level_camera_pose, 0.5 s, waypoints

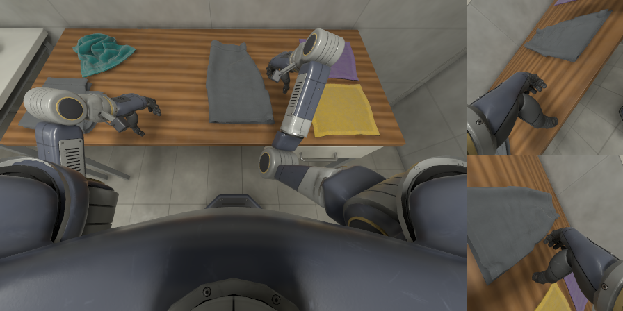R 166 470 477, 15 98 9, -51 0 86, 73, tips 15 2 124, 21 90 125, 4 90 125, -13 91 122, -28 93 108. L -280 472 303, 0 100 0, -42 0 -91, 73, tips 15 -3 124, 21 -91 125, 4 -91 125, -13 -91 121, -28 -92 108. Base. Head 0 69. Camera 1405, 0 93 36, 100 0 0
R541617369515598509449500586073t500500500i500500500m500500500r500500500l500500500 L430618326500600500458500409073t500500500i500500500m500500500r500500500l500500500 B500500500 E500500

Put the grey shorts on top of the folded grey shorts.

R542618370515598509449500586073r500499500 L430618327500600500458500409073 B502499500 E502495
